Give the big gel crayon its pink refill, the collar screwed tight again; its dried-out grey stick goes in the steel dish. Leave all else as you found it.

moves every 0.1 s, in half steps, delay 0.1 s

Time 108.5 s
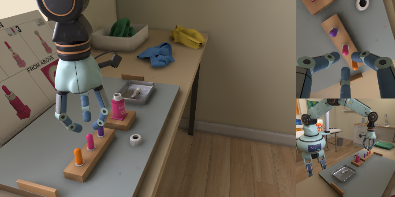C530 R465573362500600500522500402025t500480646i518510646m482510646e546478365

R498536501t500503499i497498499m503498499
R500544500t500503499i495497498m505497498
R500540500
R500530500t500503499
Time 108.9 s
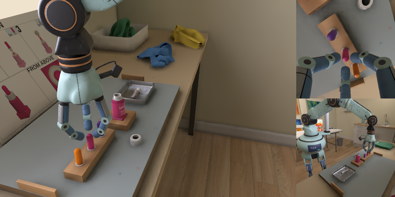C530 R465580362500600500522500402019t500482645i515508645m484509645e544481365

R500516500t500497502i504503503m496502503
Ri505503503
Ri505503503
Ri502501501
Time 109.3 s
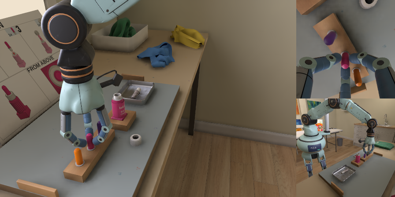C530 R465584362500600500522500402019t500482646i515509646m485508646e543483365

Rt500505500i496498500m505498500
Ri495497500
Rt500505500m505497500
Rt500505500i495497500m505497500
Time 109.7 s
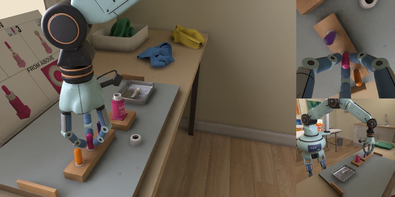C530 R465584362500600500522500402014t500485647i513508647m487508647e543483365

R500500500500502500500t500505500i495497500m505497500
R500500500500500500500t500503499i496497498m504498498
Rt500507495i490494493m510494493
Rt500512493i484491489m516491489
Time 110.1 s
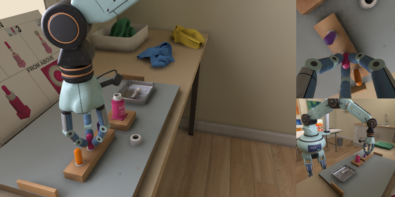C530 R465584362500600500522500402011t500487647i512507648m489507648e543483365

R500498500t500513493i483491489m516490489
R500486500m515491490
R500470500
R500454500
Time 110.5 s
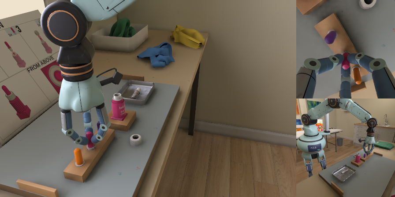C530 R465582362500600500522500402009t500488646i511506646m490506646e543483365

R501442502
R501422502
R505410509
R516424539
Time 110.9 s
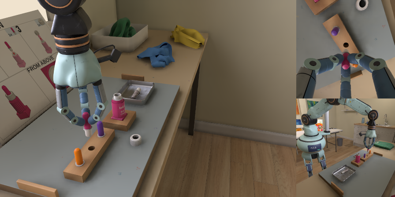C530 R465567362499600500522500402009t500488646i511506646m490506646e546476365

R528448571
R534474590
R538492597
R537500593
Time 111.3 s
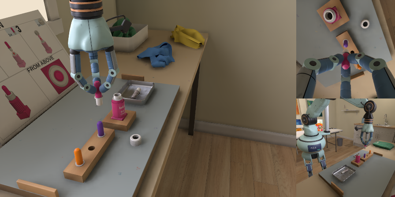C530 R471558378499600500522500402008t500488646i511506646m490506646e552467371

R534502584
R525508561
R515512535
R505510515
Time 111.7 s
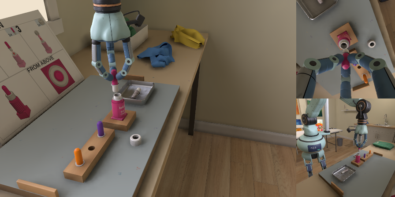C530 R477559394500600500522500402008t500488646i511506646m490506646e557463379

R501504504
hold
hold
R500504500
R500510500
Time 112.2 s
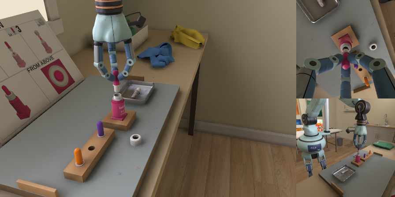C530 R478560395500600500522500402008t500488646i511506646m490506646e557463380

R500514500i484492490m514490491
R500518500
R500520500
R500520500
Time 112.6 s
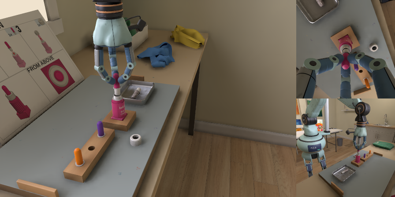C530 R478563395500600500522500402008t500488646i511506646m490506646e556465380

R500518500
R500516500
hold
hold
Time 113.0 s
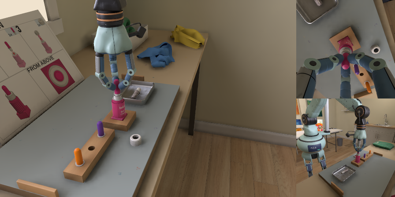C530 R478567395500600500522500402008t500488646i511506646m490506646e555466380

hold
Rt500506497i491496496m507495496
Rt500501500i499500500m501500500
Rt500498500i502501500m498501500
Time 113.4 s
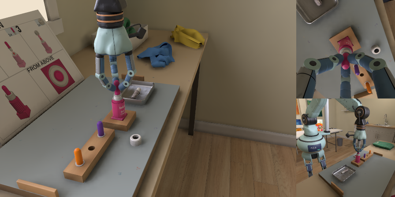C530 R478567395500600500522500402009t500487646i511506646m489506646e555466380

R500498500t500496500i504502500m497502500
R500486500t500489499i509505499m491505499
R500472500t500485500i512507500m487507500
R503454495t500489500i509506500m489506500
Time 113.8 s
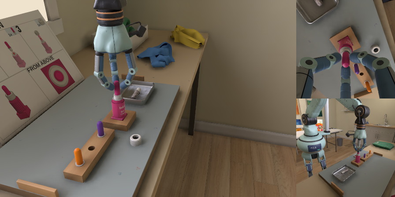C530 R478565395500600500522500402022t500480646i517509646m484509646e555466380

R510448484m494503500
R522466456m498501500
R536494428
R542518420
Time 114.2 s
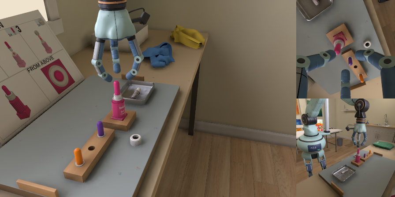C530 R481557388500600500522500402040t500472646i524514646m476514646e559460378

R538538427
R527560446
R517576466
R509582482
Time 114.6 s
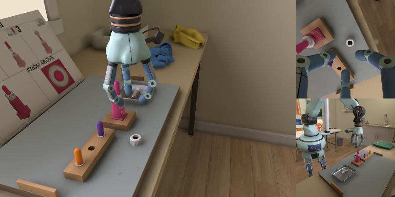C530 R488567374500600500522500402040t500472646i524514646m476514646e562456372

R505576490
R505560494
R503540495
R501518497
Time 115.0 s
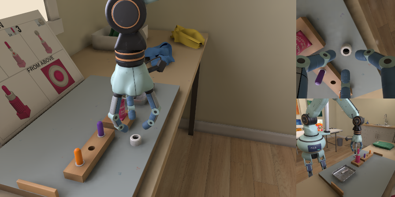C530 R489582372500600500522500402040t500472646i524514646m476514646e556462371

hold
R500500500
hold
R500502500i499499500
R500510500t500504499i495497498m505497498
R500520500t500500501i500499500m500501500
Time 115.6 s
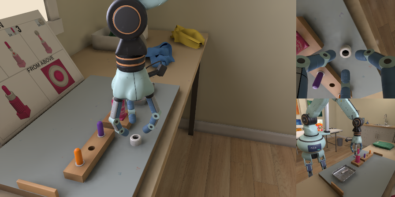C530 R489583372500600500522500402040t500472646i524514646m476514646e555463371

R498532501t500505499i494497498m506497498
R498540501t500499500i501501501m498501501
R500536500t500501500i501501501m499500501
R500526500t500499500
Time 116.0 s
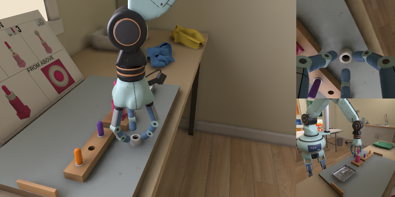C530 R489590372500600500522500402032t500475646i520512645m480512645e553467371

R500514500t500500501
hold
Ri501500500
hold
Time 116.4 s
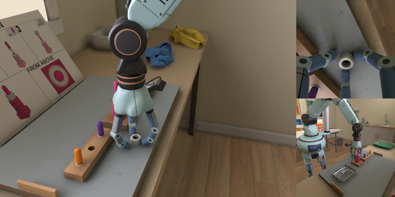C530 R489593372500600500522500402036t500474647i523513647m477513646e551469371

Rt500506500i496497500m504498500
hold
Rm504498500
Rt500506500i495498500m504498500
R500502500500502500500t500506500i495498500m504498500
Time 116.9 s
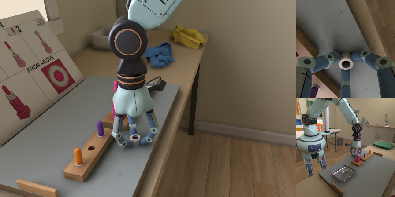C530 R489593372500600500522500402027t500479647i519511647m481511646e551469371

R500502500500500500500i495497500m504498500
Rt500503498i497497498m503498498
Rt500507496i491494495m508495495
R499500498t500511494i487492492m513492492
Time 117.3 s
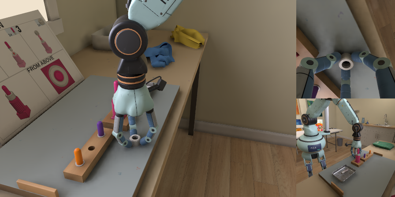C530 R489593372500600500522500402023t500482647i517510647m482510647e551469371

R500486500i486492492m514492493
R500466500t500511495
R500442500500490500500i487492493m513493494
R500422500500480500500
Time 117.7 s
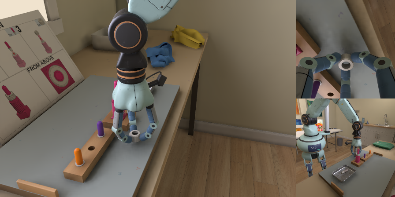C530 R489588372500600500523500403021t500482646i516510646m483510646e553467371

R500408500499472498500
R498402501499468498500
R495408506500466500500
R494420514500464500500
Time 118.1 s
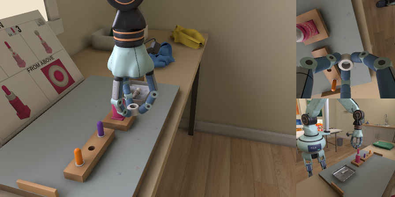C530 R489568372500600500543500410021t500482646i516510646m483510646e560457371

R486442529499464498500
R477464541499466498500
R470486553500466500500
R466496561500464500500
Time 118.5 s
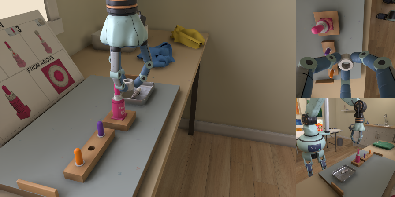C530 R485557379500600500566500425021t500482646i516510646m483510646e563454373

R467500563500464500500
R468502560500466500500
R477506547500474500500
R484510530500484500500
